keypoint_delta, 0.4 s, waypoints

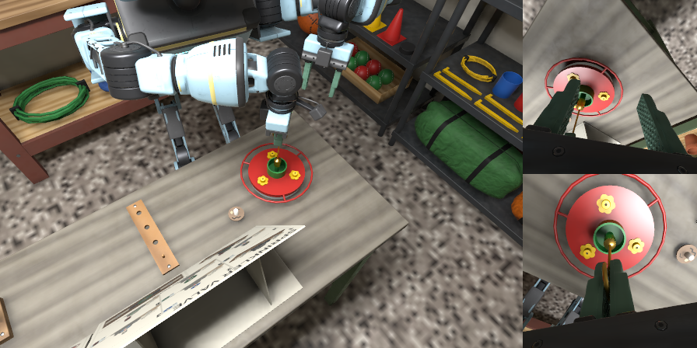R 52 665 552, 1 100 1, -20 1 -98, 3. L 157 623 692, -10 97 -23, 92 0 -39, 62. Base. Camera 833, 1 83 56, 100 -1 0

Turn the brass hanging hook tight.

R501504499511500486487500514 L500500499 B500500500
